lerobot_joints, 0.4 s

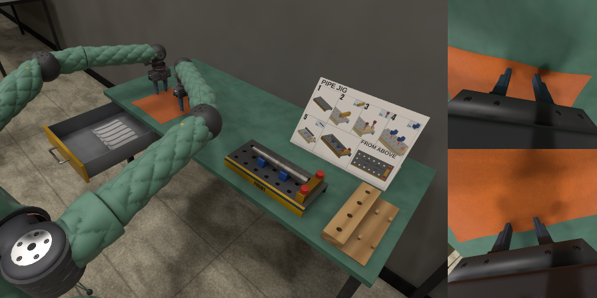R joints 99 11 -102 59 102 -85 -27, 987 32 883, 0 0 -100, 96 -29 0, 44. L joints 101 23 -112 52 109 -82 99, 1052 238 880, 0 0 -100, 96 -29 0, 44. Torso joints 515. Base. Camera -26 -711 1665, 68 35 -64, 48 -87 4
{"right_j1.pos": 98.6, "right_j2.pos": 10.7, "right_j3.pos": -102.2, "right_j4.pos": 58.8, "right_j5.pos": 101.9, "right_j6.pos": -84.9, "right_j7.pos": -26.5, "right_grip.pos": 40, "left_j1.pos": 101.5, "left_j2.pos": 22.7, "left_j3.pos": -112.4, "left_j4.pos": 51.6, "left_j5.pos": 109.2, "left_j6.pos": -82.5, "left_j7.pos": 99.0, "left_grip.pos": 40, "t1.pos": 514.8, "forward.pos": 0.0, "left.pos": 0.0, "turn_left.pos": 0.0}

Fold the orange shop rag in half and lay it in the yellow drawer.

{"right_j1.pos": 98.3, "right_j2.pos": 10.6, "right_j3.pos": -102.2, "right_j4.pos": 58.7, "right_j5.pos": 101.7, "right_j6.pos": -84.7, "right_j7.pos": -26.1, "right_grip.pos": 40, "left_j1.pos": 101.2, "left_j2.pos": 22.8, "left_j3.pos": -112.4, "left_j4.pos": 51.9, "left_j5.pos": 108.8, "left_j6.pos": -82.0, "left_j7.pos": 99.2, "left_grip.pos": 40, "t1.pos": 514.7, "forward.pos": 0.0, "left.pos": 0.0, "turn_left.pos": 0.0}
